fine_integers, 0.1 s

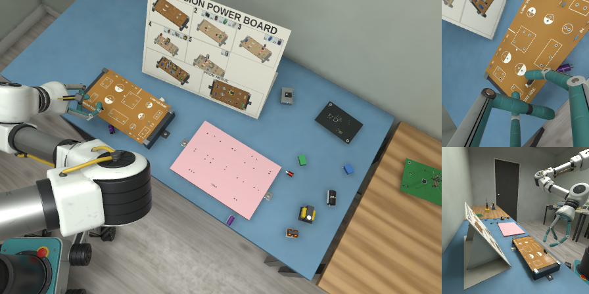R 500 -349 111, 49 -28 -83, -70 43 -56, 55, tips 0 54 154, 21 12 199, -21 12 200. Base. Camera 24 -688 983, 34 -3 -94, -1 -100 3
49980,-34914,11144,-13428,23929,-7285,5485,0,5359,15394,2088,1205,19947,-2052,1203,19963,0,0,0

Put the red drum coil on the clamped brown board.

50008,-34747,11184,-13425,23930,-7286,5511,0,5368,15380,2091,1218,19941,-2071,1224,19966,-144,-464,-2
